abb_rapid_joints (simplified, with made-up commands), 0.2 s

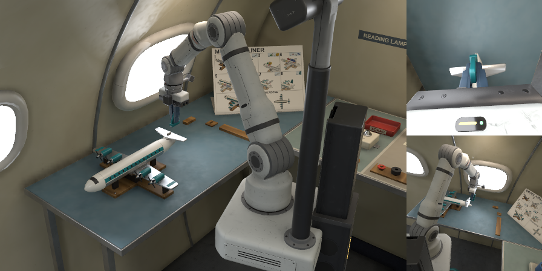R joints 33 30 101 0 49 75, 512 -292 156, 1 -1 -100, -95 30 -1, 7. Torso joints 540. Base. Camera -248 1312 1080, 32 -81 -49, -93 -37 0
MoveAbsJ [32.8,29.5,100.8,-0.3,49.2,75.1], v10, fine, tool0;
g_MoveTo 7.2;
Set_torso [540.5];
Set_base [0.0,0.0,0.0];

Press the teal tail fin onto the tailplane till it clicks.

MoveAbsJ [29.4,28.3,103.4,0.1,48.0,78.3], v200, fine, tool0;
g_MoveTo 0.0;
Set_base [-0.1,0.0,0.0];
